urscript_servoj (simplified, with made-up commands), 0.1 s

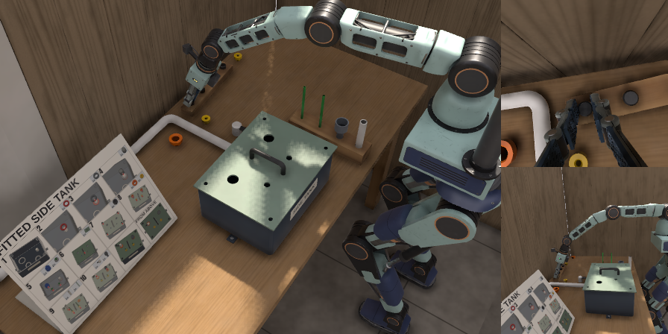R joints -11 81 -1 42 -3 34 7, 799 140 52, 39 4 -92, 10 -99 0, 21. Torso joints 338. Base. Camera -113 1114 1324, 36 -52 -78, -82 -57 -1
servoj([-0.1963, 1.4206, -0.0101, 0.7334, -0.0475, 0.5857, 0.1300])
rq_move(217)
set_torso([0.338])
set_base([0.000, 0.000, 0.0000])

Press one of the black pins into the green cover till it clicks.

rq_move(255)
